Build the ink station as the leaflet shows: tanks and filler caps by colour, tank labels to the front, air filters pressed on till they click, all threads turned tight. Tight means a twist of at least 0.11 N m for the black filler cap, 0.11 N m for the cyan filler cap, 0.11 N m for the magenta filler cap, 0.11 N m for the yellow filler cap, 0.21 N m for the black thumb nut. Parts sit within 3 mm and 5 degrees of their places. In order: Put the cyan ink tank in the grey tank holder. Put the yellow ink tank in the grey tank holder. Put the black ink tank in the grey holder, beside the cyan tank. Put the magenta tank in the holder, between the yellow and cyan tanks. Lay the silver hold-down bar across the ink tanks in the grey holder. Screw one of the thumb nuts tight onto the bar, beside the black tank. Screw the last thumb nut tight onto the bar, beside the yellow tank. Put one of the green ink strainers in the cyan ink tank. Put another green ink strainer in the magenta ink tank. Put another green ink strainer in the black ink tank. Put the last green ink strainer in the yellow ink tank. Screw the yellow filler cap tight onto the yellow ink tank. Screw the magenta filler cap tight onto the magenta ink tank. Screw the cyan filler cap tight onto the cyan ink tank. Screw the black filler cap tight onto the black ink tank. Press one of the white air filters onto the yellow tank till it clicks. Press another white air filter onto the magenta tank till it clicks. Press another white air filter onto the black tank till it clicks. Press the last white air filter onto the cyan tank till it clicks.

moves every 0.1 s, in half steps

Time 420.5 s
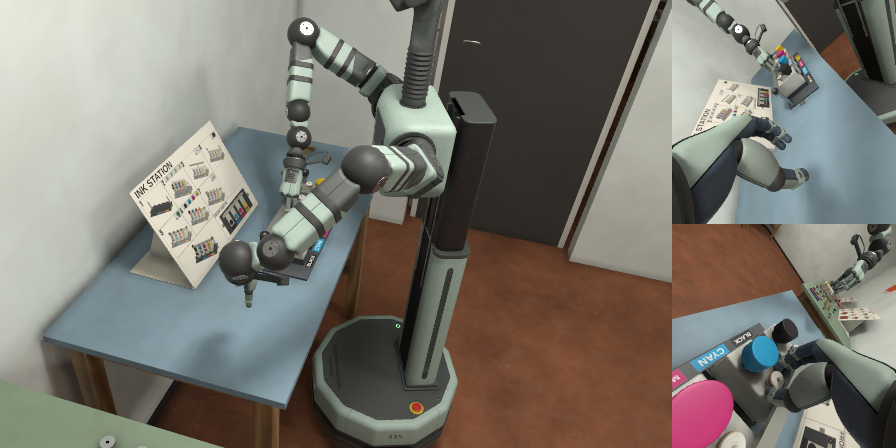C536 R481729583499600500482500402023t512521604i519556605m505557606r491536547e483628655 L467710475501600500510500400038t513486605i520435605m505435605r492466556e522631481

R501488502t501497500i500504500m500505500r500498506
R503474501m500501500r500498506
R503458503r500499504
R508442505r500500503
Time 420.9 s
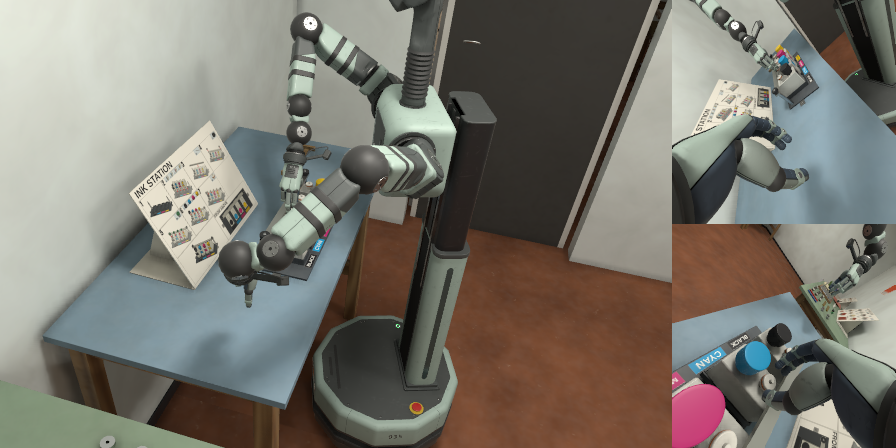C536 R481724583499600500482500402030t512518604i519561605m505561606r491534554e486624656 L467710475501600500510500400038t513486605i520435605m505435605r492466556e522631481

R521426510
R533418514
R543418518
R543422518
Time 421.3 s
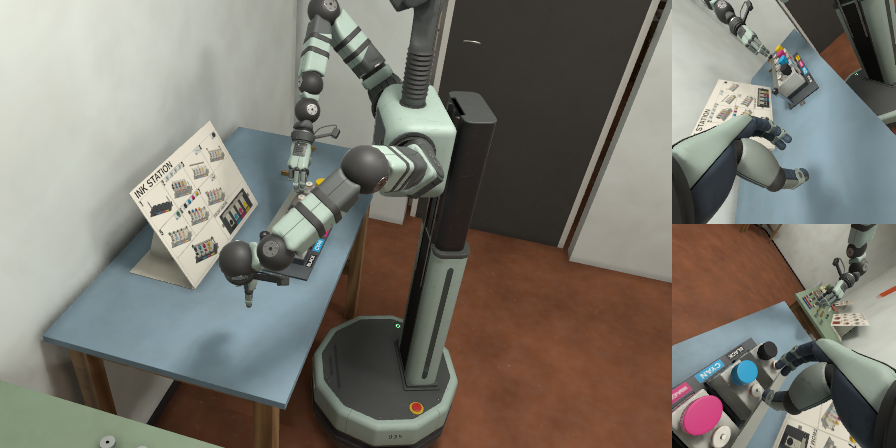C536 R488706585499600499482499402030t512518604i519561605m505561606r491534555e498612663 L467710475501600500510500400038t513486605i520435605m505435605r492466556e522631481

R533434516
R521448510e539482524
R508466504e521492516
R501482502e508496505
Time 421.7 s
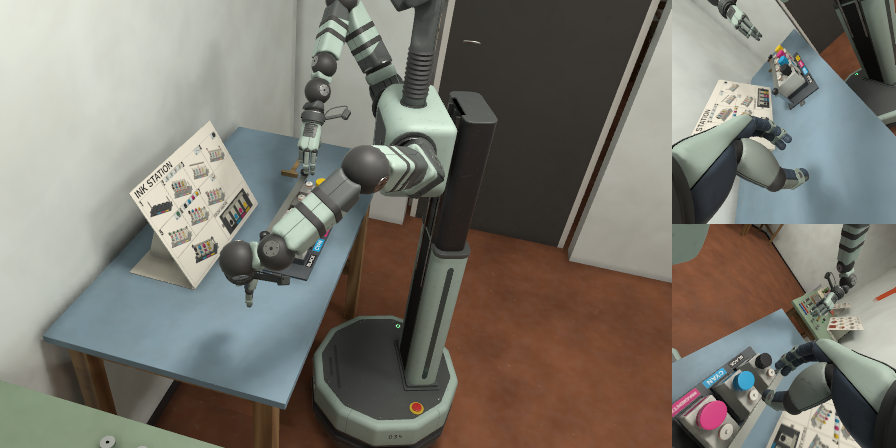C536 R492694587499600499482499402030t512518604i519561605m505561606r491534555e508606668 L467710475501600500510500400038t513486605i520435605m505435605r492466556e522632481

R501492502e503500501
hold
hold
hold
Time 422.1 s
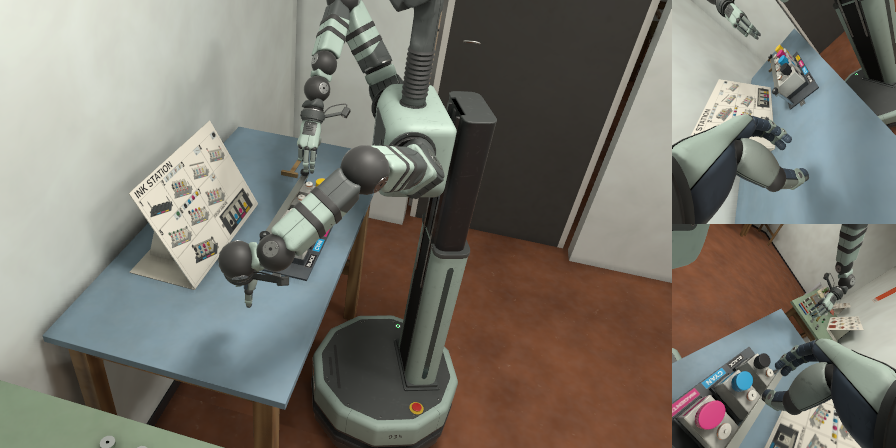C536 R492694587500600499482499402030t512518604i519561605m505561606r491534555e509606669 L467710475501600500510500400038t513486605i520435605m505435605r492466556e522632481

hold
hold
hold
hold
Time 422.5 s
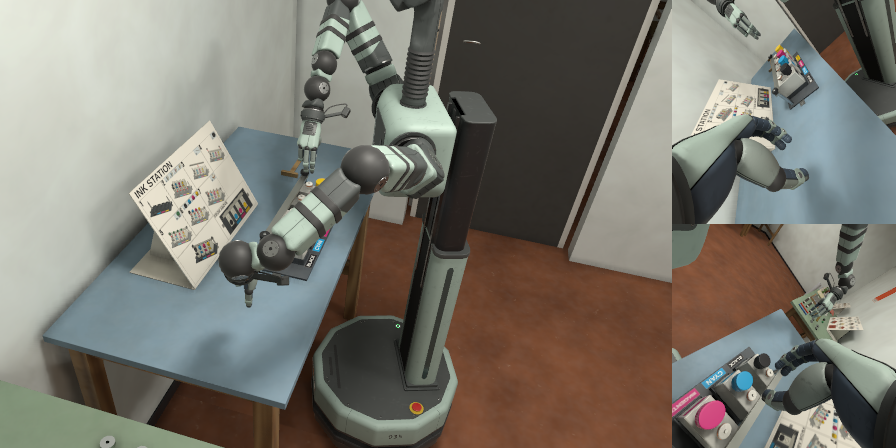C536 R492694587500600499482499402030t512518604i519561605m505561606r491534555e509606669 L467710475501600500510500400038t513486605i520435605m505435605r492466556e522632481

hold
hold
hold
hold
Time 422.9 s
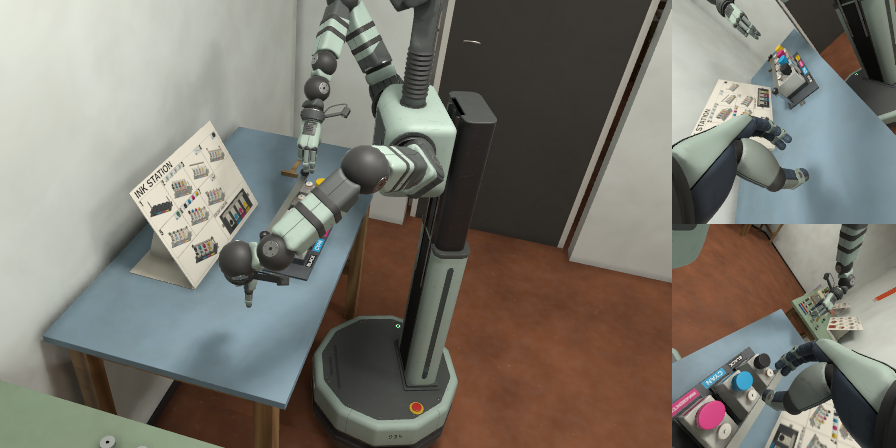C536 R492694587500600499482499402030t512518604i519561605m505561606r491534555e509606669 L467710475501600500510500400038t513486605i520435605m505435605r492466556e522632481

done
